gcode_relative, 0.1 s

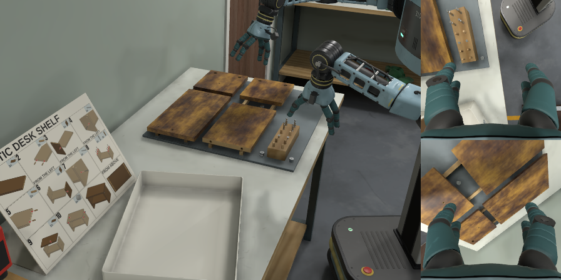R 608 -179 220, 33 9 -94, 81 49 33, 112, tips 19 -66 131, 19 66 131, -19 66 131, -19 -66 131. L 461 233 193, -1 -26 -97, -81 57 -14, 112, tips 19 66 131, 19 -66 131, -19 -66 131, -19 66 131. Base. Camera 800 1471 869, -3 -86 -52, -100 3 1

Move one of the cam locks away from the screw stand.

T1 G91 G1 X0.0 Y-0.3 Z0.0
T2 G91 G1 X7.1 Y-4.9 Z-2.5 A2.6 B-1.6 C-6.8 S111.7
